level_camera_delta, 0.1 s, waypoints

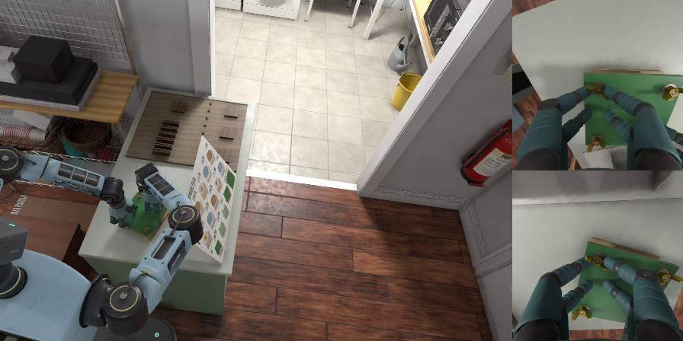R -286 1246 648, 0 100 0, -13 0 -99, 16, tips 19 -16 131, 19 16 131, -19 15 131, -19 -15 131. L -393 1245 582, 0 100 0, 38 0 93, 16, tips 19 16 132, 19 -17 131, -19 -16 131, -19 16 131. Base. Camera 2142, 8 83 56, 100 -9 0

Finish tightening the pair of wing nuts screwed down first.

R501500505500531500496t500501499i500499500m500500500r500500500 L498501495500532500485t499498500i500503499m500500501r500500501 B500500500
